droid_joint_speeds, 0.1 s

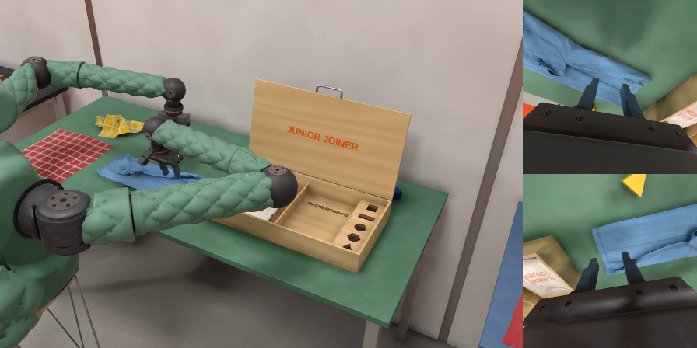R joints 88 44 -90 129 74 -88 83, 624 -92 120, 23 1 -97, -5 100 0, 42. L joints 97 28 -98 96 104 -86 -96, 765 12 140, -16 -3 -99, 30 -95 -2, 40. Torso joints 597. Base. Camera -528 -1178 1172, 70 44 -56, 53 -85 0

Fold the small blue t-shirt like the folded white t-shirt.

[0.02, 0.03, 0.02, 0.04, -0.02, 0.01, 0.01, 0.63, -0.06, -0.38, 0.02, -0.32, 0.13, -0.11, -0.47, 0.64, -0.035, 0.000, 0.000, 0.00]
